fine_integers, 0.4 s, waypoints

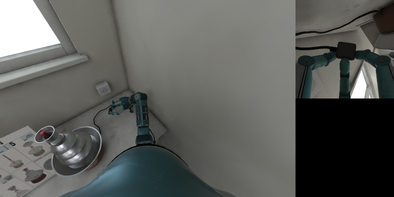R 490 260 103, -24 94 -23, -67 1 74, 29, tips 0 -27 152, 27 15 153, 9 -5 132. Base. Head 0 51. Camera 106 0 688, 63 0 -78, 0 -100 0
49048,26005,10304,-10414,20118,17501,2878,0,-2735,15219,2661,1536,15269,865,-500,13207,0,0,0,-14,8924

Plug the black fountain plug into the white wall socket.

51752,26804,11516,-4373,21548,19678,1376,0,-6,13833,-1239,-363,12769,764,-199,13403,-7,0,0,-20,8924
